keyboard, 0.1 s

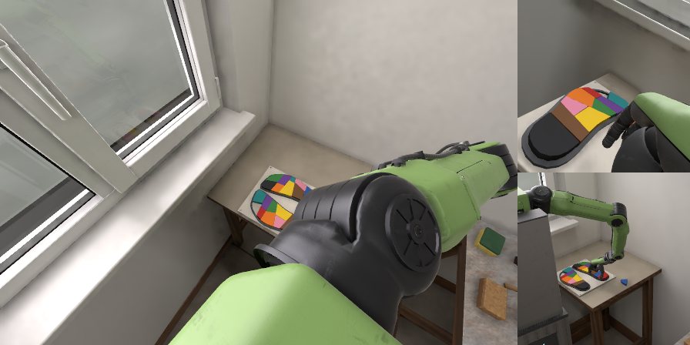R 212 734 329, -19 98 -9, -94 -15 32, 35, tips 15 12 124, 15 81 125, 7 43 74, -10 40 66. Base. Head -49 55. Camera 798, 0 82 57, 100 0 0

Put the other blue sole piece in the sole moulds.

> d18 w7 i4 q4 l1 x5 thumb 1 2 0 index 0 -2 0
